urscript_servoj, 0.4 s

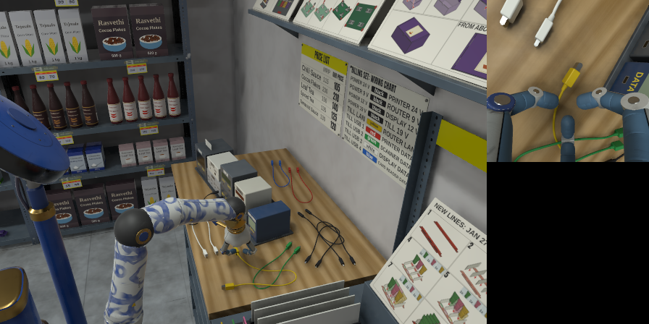R joints -24 8 -7 105 18 52 6, 487 197 892, 20 30 -93, 98 1 21, 26, tips 0 -21 133, 18 10 132, -19 11 133. Torso joints 328. Base. Camera 69 -774 1790, 36 81 -46, 91 -42 -2
servoj([-0.4141, 0.1389, -0.1146, 1.8245, 0.3179, 0.9080, 0.1018])
rq_move(208)
set_thumb([0.000, -0.021, 0.133])
set_index([0.018, 0.010, 0.132])
set_middle([-0.019, 0.011, 0.133])
set_torso([0.328])
set_base([0.000, 0.000, 0.0000])

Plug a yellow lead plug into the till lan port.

servoj([-0.4528, 0.1863, -0.0837, 1.7225, 0.1619, 1.0126, -0.0118])
rq_move(207)
set_thumb([0.000, -0.022, 0.133])
set_index([0.018, 0.010, 0.133])
